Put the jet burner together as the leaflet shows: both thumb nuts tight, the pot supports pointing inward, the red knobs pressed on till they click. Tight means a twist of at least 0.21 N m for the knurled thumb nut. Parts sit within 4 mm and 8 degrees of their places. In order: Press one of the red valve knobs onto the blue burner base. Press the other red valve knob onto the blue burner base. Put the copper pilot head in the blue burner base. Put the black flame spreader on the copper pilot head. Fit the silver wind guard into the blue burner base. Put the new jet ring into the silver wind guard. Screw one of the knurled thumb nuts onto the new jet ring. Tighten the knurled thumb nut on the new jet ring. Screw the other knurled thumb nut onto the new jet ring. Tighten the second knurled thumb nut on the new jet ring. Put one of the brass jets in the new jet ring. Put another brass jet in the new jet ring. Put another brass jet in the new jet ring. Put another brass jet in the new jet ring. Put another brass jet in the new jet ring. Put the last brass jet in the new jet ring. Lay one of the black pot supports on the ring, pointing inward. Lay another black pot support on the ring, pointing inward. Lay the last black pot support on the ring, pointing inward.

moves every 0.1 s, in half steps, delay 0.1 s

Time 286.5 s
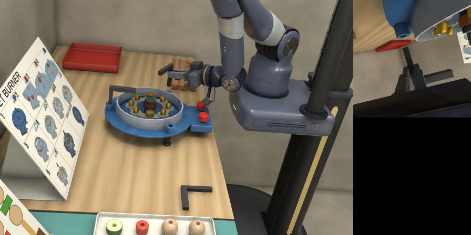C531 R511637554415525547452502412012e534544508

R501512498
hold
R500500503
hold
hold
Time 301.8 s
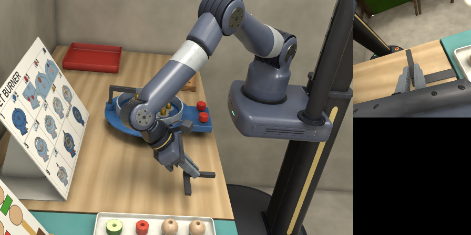C531 R531658448570571504504502400011e537563492

R487474528532526506500
R486476532539532507500
R486480535542534506500
R486482535542534506500
R486484535540534508500
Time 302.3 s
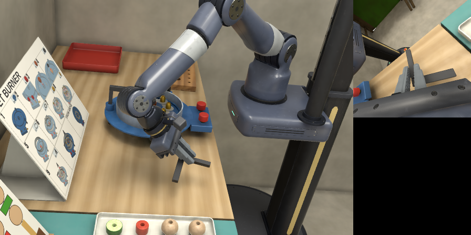C531 R527652456568572509476534409011e537558496

R485484537542534509500
R482482543549540513500
R480480549558548515500
R479478556564556517500
R478476560568560521500
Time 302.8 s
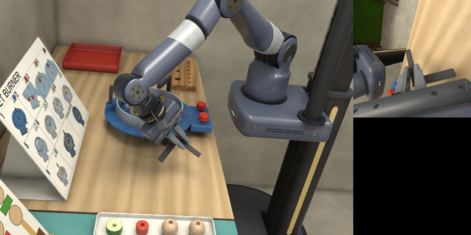C531 R522648468566574517441564450011e536554500

R480474561570560523500
R479474558569560524500
R482476555563556525500
R486478551554550522500
R488478545549542520500
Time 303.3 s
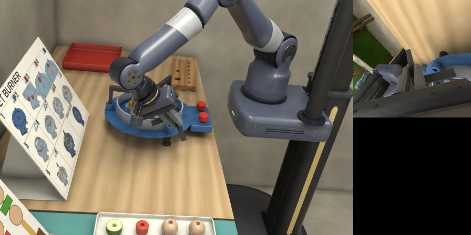C531 R517641483562573528422555530011e535549507

R489482538543536518500
R492486535540534518500
R493486536539534519500
R492490535536534520500
R493494533534532518500
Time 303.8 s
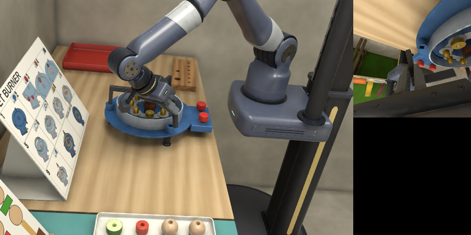C531 R514638493560572535433522571011e536546510

R495502527530526515500
R496508520522520511500
R498510512512510508500
R500508506
R503504503500500500500
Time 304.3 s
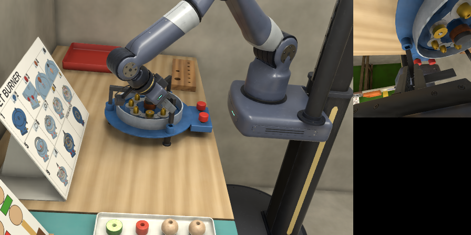C531 R513639498559571538446500584011e534546512

hold
hold
hold
R502502501
R502506501
R502512501
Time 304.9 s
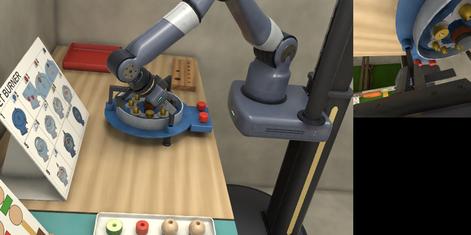C531 R513641498560571538446500584011e534546512

R500514503
R500508503
hold
hold
R502504501
R502512501
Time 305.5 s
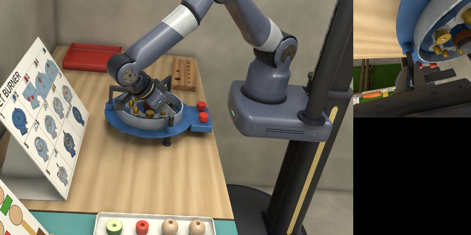C531 R513643498560571538446500584011e533548511

R502514501
R502512501
R502510501
R500510503
hold
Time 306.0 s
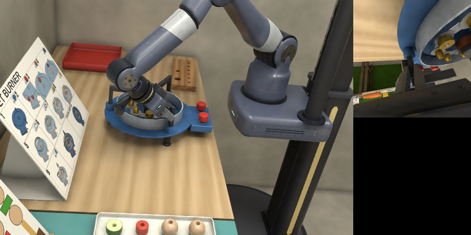C531 R513647498560571538446500584011e532550510

hold
R502502504502500501514
R502502504502500501511
hold
R502498501
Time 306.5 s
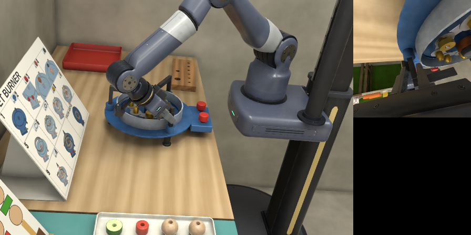C531 R513648498560570538446499584022e531551510

R500496500
R488482492
R478468486497500500538
R478454486
R486446491
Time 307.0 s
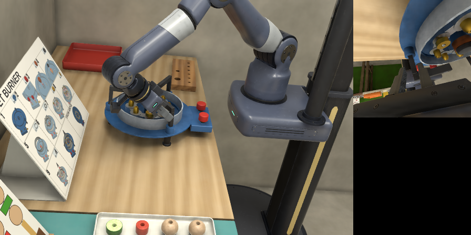C531 R509643496559571538446500584032e531551510

R507438504
R525432516500500503500
R536432523
R536440523499500502500
R536446523
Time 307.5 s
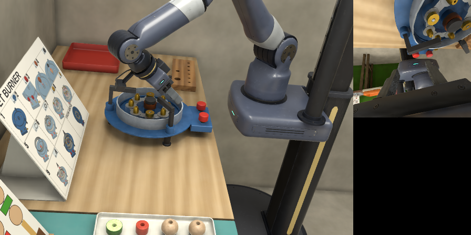C531 R513626498558572538446499584060e538541514

R539446525
R542450528500500500500
R544456529
R541468526501500498500
R532484521
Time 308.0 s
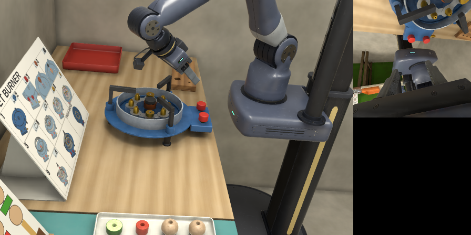C531 R524614504558573537446500584060e550528522

R520494514503500497500
R511500509
R505502504
hold
hold
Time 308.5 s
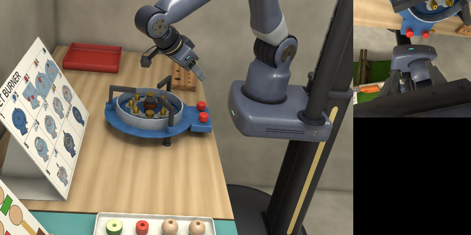C531 R528613507559571538446499584060e553526523

hold
hold
hold
hold
hold
